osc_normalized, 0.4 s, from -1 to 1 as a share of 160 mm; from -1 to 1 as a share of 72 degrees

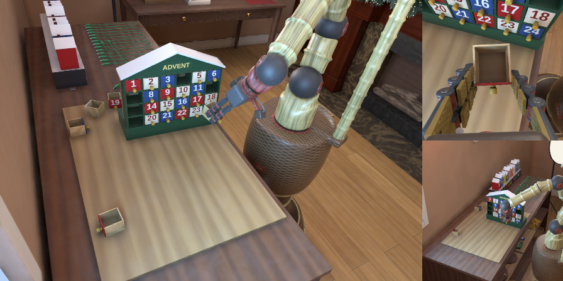R 444 -80 185, -1 -56 -83, -100 3 -1, 49. Camera 1095 444 778, -58 -48 -65, -70 70 11

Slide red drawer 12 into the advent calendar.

[-0.402, -0.294, 0.070, -0.010, 0.001, -0.107, 0.34]
